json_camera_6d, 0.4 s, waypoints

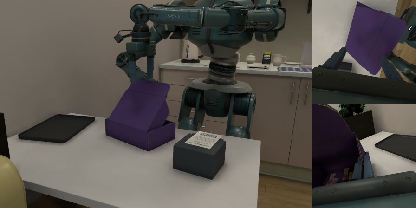R -116 10 1045, -66 31 -68, -74 -15 65, 2. L -48 -93 923, 1 96 28, 54 -24 81, 89. Base. Camera 377, 1 -97 -26
{"right": {"position": [-0.116, 0.010, 1.045], "rotation": [-0.105, -0.938, -0.329, -0.743, -0.146, 0.653], "gripper": 0.002}, "left": {"position": [-0.048, -0.093, 0.923], "rotation": [-0.845, -0.138, 0.518, 0.535, -0.241, 0.809], "gripper": 0.089}, "base": [0.000, 0.000, 0.000]}

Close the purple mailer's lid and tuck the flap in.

{"right": {"position": [-0.116, 0.011, 1.045], "rotation": [-0.109, -0.938, -0.330, -0.743, -0.144, 0.654], "gripper": 0.003}, "left": {"position": [-0.072, -0.078, 0.963], "rotation": [-0.778, -0.166, 0.606, 0.628, -0.254, 0.736], "gripper": 0.089}, "base": [0.000, 0.000, 0.000]}
